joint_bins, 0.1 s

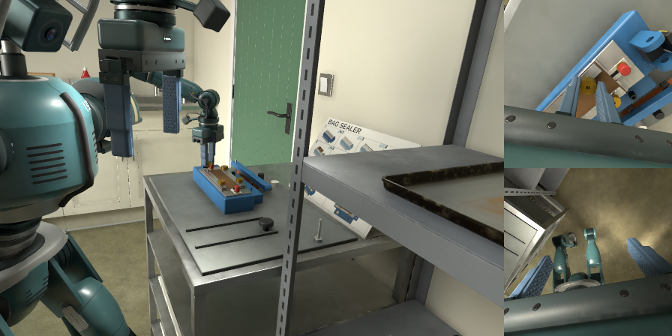R joints 152 36 -120 97 -42 97 -129, 379 -173 383, 0 0 -100, 0 -100 0, 110. L joints 48 125 -66 118 -75 69 153, 216 538 121, 0 0 -100, 38 93 0, 24. Torso joints 361. Base. Camera 577 -549 481, -18 93 -31, 98 21 5

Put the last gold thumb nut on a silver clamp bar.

128 128 128 128 128 128 128 255 128 128 126 130 125 124 131 0 128 128 128 128
